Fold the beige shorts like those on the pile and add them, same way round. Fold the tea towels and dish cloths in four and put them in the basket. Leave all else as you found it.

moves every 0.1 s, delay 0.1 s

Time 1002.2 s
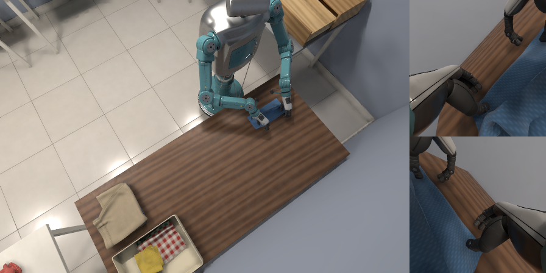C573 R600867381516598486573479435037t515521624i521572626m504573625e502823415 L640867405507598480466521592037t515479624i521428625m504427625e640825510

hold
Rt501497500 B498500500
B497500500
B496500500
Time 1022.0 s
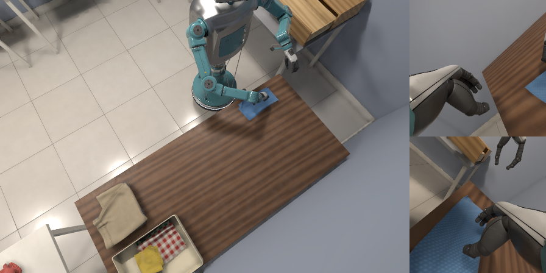C573 R596859425503600501586497550063t515508624i521585626m504585625e506805428 L644827470522591466450541576037t515479625i521428625m504427625e640815572

R502504505500495501500 L502495508
hold
hold
hold
R500504500
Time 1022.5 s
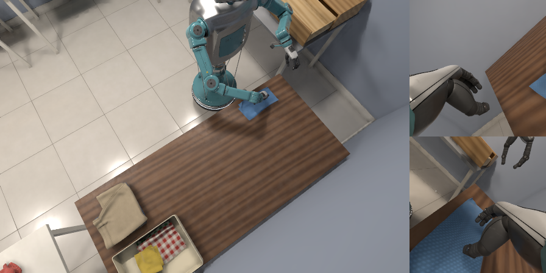C573 R596861427501600502583498556063t515508624i521585626m504585625e510805429 L645825473524591465449542575037t515479625i521428625m504427625e640813576

R500508500499499500500
R500511500
R500512501500498500500e503500502
R500510501
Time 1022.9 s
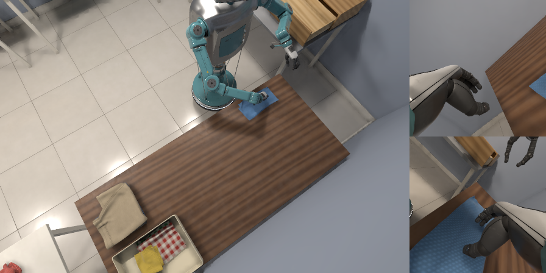C573 R596864427501600501582498557063t515508624i521585626m504585625e510806430 L645825473524591465449542575037t515479625i521428625m504427625e640813575

R500507500
hold
hold
hold
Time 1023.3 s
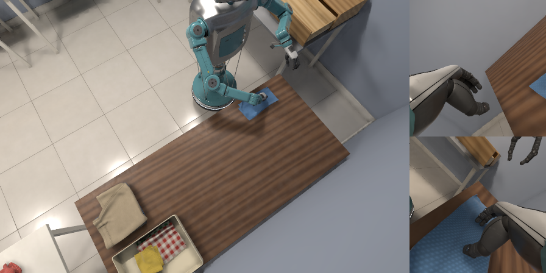C573 R596867427501600501581498558063t515508624i521585626m504585625e511807431 L645825473524591465449542575037t515479625i521428625m504427625e640813575

R500501500
R500503500
R500504500
R500504500
R500504500
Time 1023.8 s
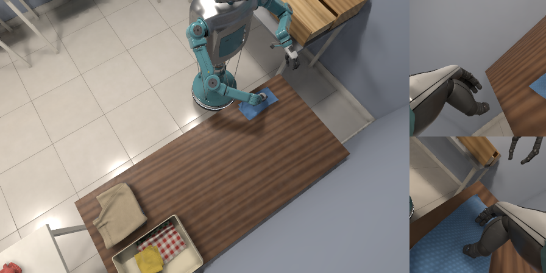C573 R596868427501600501581498558063t515508624i521585626m504585625e511807431 L645825473524591465449542575037t515479625i521428625m504427625e640813576

R500504500
Rt500501501
hold
Rt499502501
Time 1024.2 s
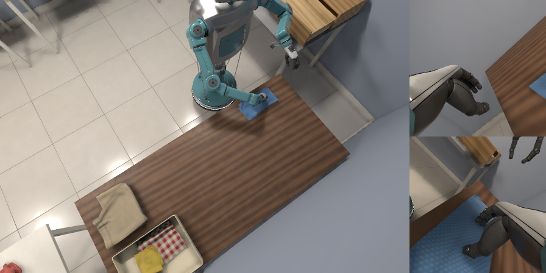C573 R596868427501600501582498558063t516507624i521585626m504585625e512807431 L645825473524591465449542575037t515479625i521428625m504427625e640813575

hold
R499505499t500504500i500498500m500499500
Rt500509500i500495500m500497500
Rt500516499i500491500m500495500
Rt500520498i500489499m500494500
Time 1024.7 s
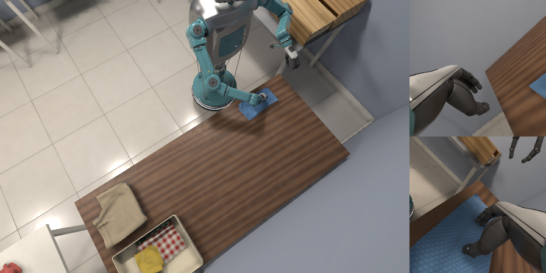C573 R596868427501600500582499558060t516508625i521582626m504584625e512807431 L644825473524591465449542575037t515479625i521428625m504427625e640813576

R499504501t501527496i500485498m500491499
Rt502525494i500484496m500488498
Rt502520495i500485497m500488498
Rt501513496i500488497m500489499
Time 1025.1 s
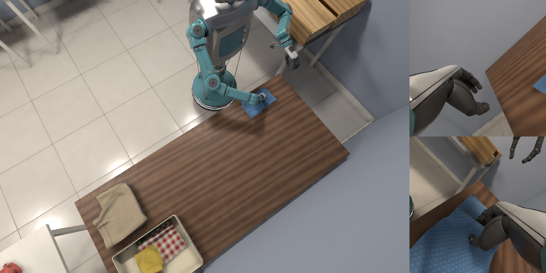C573 R596869427501600501581499558018t517536621i521565623m504572623e512807431 L645825473524591465449542575037t515479625i521428625m504427625e640813576

R499502499t500508498i500491499m500492500
R500503499t500507499i500493499m500493500
Rt500508498i499492499m500494500
R499504500t500510497i499491498m500494500
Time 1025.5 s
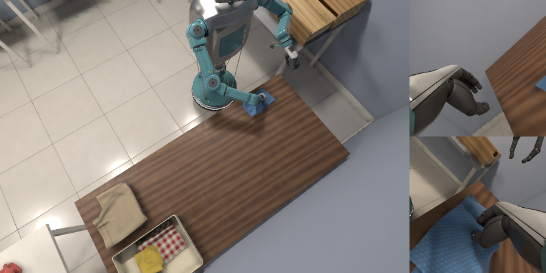C573 R596869427502600501581498558003t517542620i521558623m504562623e512807431 L645825473524591465449542575037t515479625i521428625m504427625e640813575

Rt500511496i499490497m500494499
Rt501512495i500489496m500494499
Rt501513495i500488496
Rm501495499
Rt501514495i499487496
R499504500m501494498
Rt501515494i499486495
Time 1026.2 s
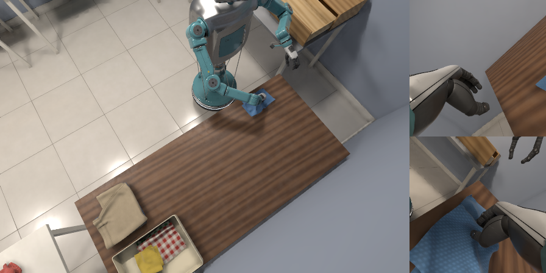C573 R597869427502600501581498558000t517542621i520558624m505558624e512807431 L645825473524591465449542575037t515479625i521428625m504427625e640813576

Rm500494498
Rt501516494m500494498
hold
Rt501516493i500485494m500494497
Rt501516493i500484494m500493497
hold
R498504500
Rt501517493
hold
Rm500493497
Ri499483493
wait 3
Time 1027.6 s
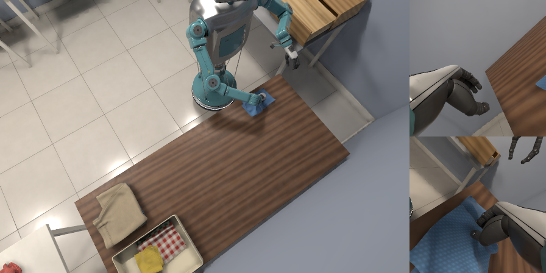C573 R597869427502600501581498558000t517542622i519558625m504556624e512807431 L645825473524591465449542575037t515479625i521428625m504427625e640813576

hold
R499499499
R498492499499500501500
R499484500
R500477501t501518492
R500475500
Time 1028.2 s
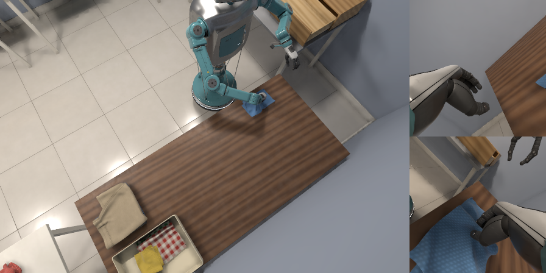C573 R596865427501600500581499558000t517542622i519558625m504556624e511806430 L645825472524591465449542575037t515479625i521428625m504427625e640813575

R500476500501500500500
R500476500501500499500
R500475500501500499500m501493497
R500475500501500499500
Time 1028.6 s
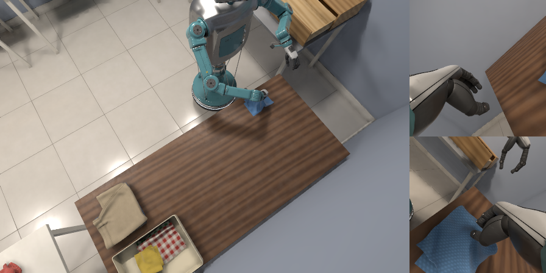C573 R596855427502600501581498558000t517542622i519558625m504556624e509803427 L645825472524591465449542575037t515479625i521428625m504427625e640813575

R501476500501500499500
R500476500501500499500
R500476499501500499500
R500476499501501499500
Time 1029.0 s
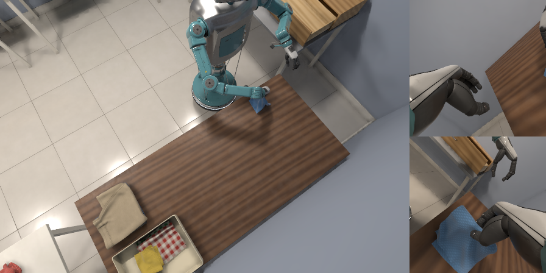C573 R596845427503600502581496558000t517542622i519558625m505556624e508799425 L645825473524591465449542575037t515479625i521428625m504427625e640813576

R500476500501501499500e496489494
R500475500502501498500e496489494
R500476499502501498500
R500476499501501498500
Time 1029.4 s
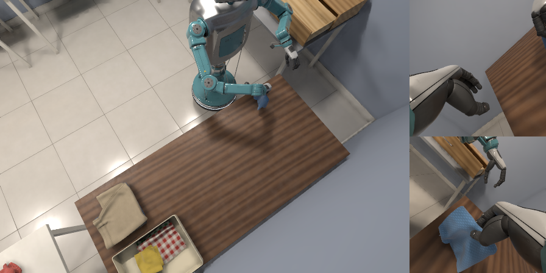C573 R596834427505600504582494557000t517542622i519558625m505556624e506795422 L645825473524591465449542575037t515479625i521428625m504427625e640813576

R500477499501501499500
R500481500501501499500
R500486500
R500493500
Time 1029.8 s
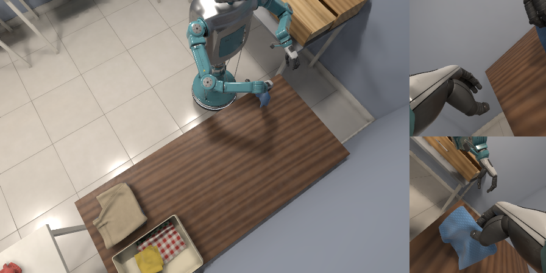C573 R596825427508600505583491555000t517542622i519558625m505556624e506792421 L645825473524591465449542575037t515479625i521428625m504427625e640813576

hold
hold
hold
R500500500
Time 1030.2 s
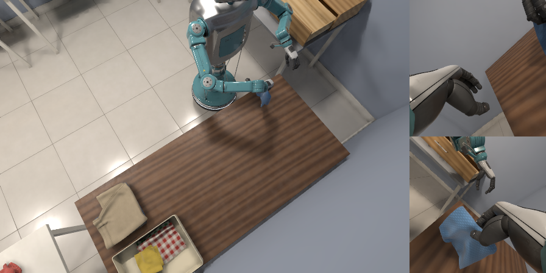C573 R596823427508600505583491555000t517542622i519558625m505556624e506791421 L645825473524591465449542575037t515479625i521428625m504427625e640813576

hold
hold
hold
hold
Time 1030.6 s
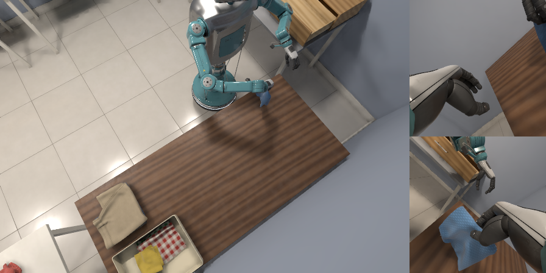C573 R596823427508600505583491555000t517542622i519558625m505556624e506791421 L645825473524591465449542575037t515479625i521428625m504427625e640813576

hold
hold
hold
hold
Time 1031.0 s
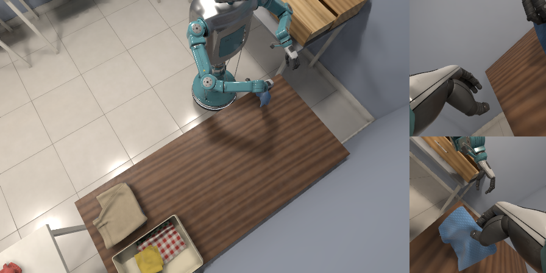C573 R596823427508600505583491555000t517542622i519558625m505556624e506791421 L645825473524591465449542575037t515479625i521428625m504427625e640813576

hold
hold
hold
hold
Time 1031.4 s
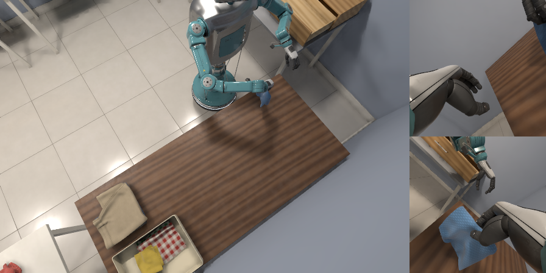C573 R596823427508600505583491555000t517542622i519558625m505556624e506791421 L645825473524591465449542575037t515479625i521428625m504427625e640813576

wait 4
B500496502
B501487506
B503474512
B505462517
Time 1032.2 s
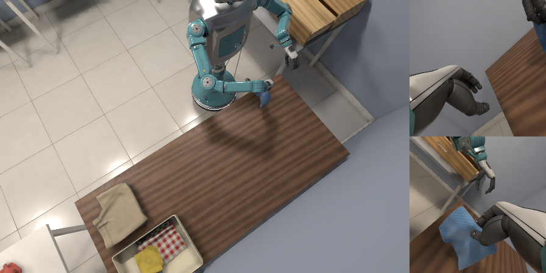C573 R596823426508600505582491556000t517542622i519558625m505556624e505791419 L644825472524591465448542575037t515479625i521428625m504427625e638813575

B506452521
B507445525
B508440528
B509437529
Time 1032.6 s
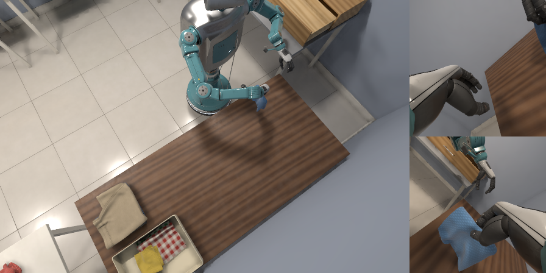C573 R588823417507600505579491561000t517542622i519558625m505556624e498791405 L633825466526591467444542571037t515479625i521428625m504427625e621813568

R500500499 B509436529
B508438528
B508443526
B507450523
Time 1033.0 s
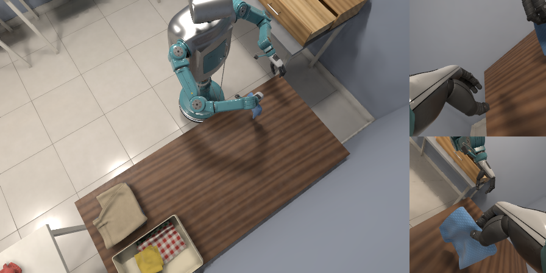C573 R578823403507600506573491567000t517542622i519558625m505556624e490791383 L618825456529591469438542566037t515479625i521428625m504427625e598813557

B506459520
B504469515
B502480509
B500491504
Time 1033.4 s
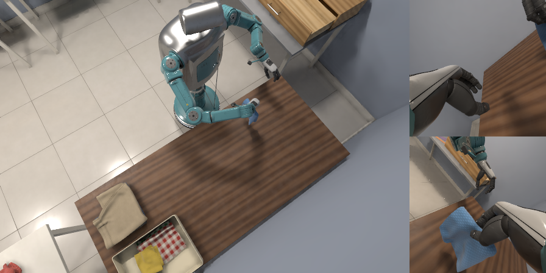C573 R572823394507600507569491572000t517542622i519558625m505555624e485791369 L609825449531591471434542562037t515479625i521428625m504427625e583813549

B499493503
B498485507
B497472514
B495460519
